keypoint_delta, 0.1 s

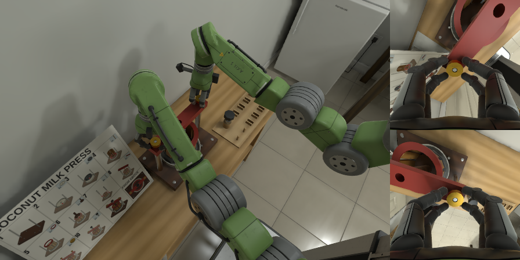R 54 678 568, 0 100 0, 30 0 95, 27, tips 18 -21 147, 18 21 147, -18 21 147, -18 -21 146. L -92 678 382, 0 100 0, 100 0 -6, 26, tips 19 21 147, 18 -21 147, -18 -21 146, -18 21 147. Base. Camera 928, 4 84 54, 100 -5 0

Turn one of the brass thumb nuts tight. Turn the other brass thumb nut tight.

R499500501504500515496500485t500509500i500492500m500492500r500508500 L500500500489500500511500500t500497500i500507500m500505500r500494500 B500500500
